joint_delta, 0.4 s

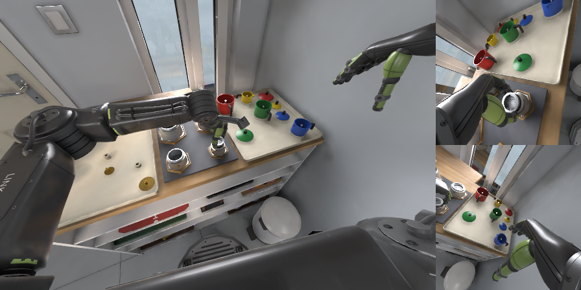R joints 44 94 1 117 97 -95 27, 343 -410 312, 0 0 -100, 100 0 0, 96, tips 15 -12 123, 21 106 124, 4 106 125, -13 107 122, -28 104 102. L joints 89 9 -90 96 62 -74 57, 458 -95 81, -7 9 -99, -83 54 11, 39, tips 15 -17 125, 24 -71 126, 6 -72 125, -10 -41 62, -21 -40 56. Torso joints 406. Base. Camera 97 -19 500, 62 -13 -77, -20 -98 0

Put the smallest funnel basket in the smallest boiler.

R497501502500501501500500 L498516492536457517534485t499496499i500502500m500501499r500500501l500500500 B500500500
